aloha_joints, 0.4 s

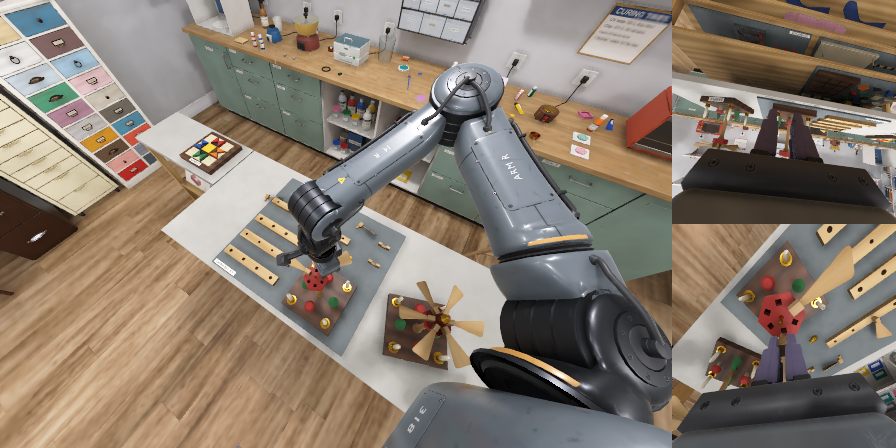R joints 105 38 -114 124 -71 1 -80, 381 -167 272, 0 1 -100, 96 -28 0, 11. L joints -12 91 -54 124 -5 14 26, 214 257 140, 19 -74 -64, 97 25 0, 20. Torso joints 588. Base. Camera 209 -47 866, 37 -35 -86, -69 -72 0
[-0.205, 1.587, -0.948, 2.172, -0.084, 0.252, 0.462, 0.22, 1.824, 0.659, -1.995, 2.166, -1.235, 0.022, -1.393, 0.12, 0.588, 0.000, 0.000, 0.000]

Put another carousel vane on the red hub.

[-0.205, 1.587, -0.948, 2.172, -0.084, 0.252, 0.463, 0.22, 1.805, 0.641, -2.001, 2.151, -1.228, -0.002, -1.382, 0.00, 0.588, 0.000, 0.000, 0.000]
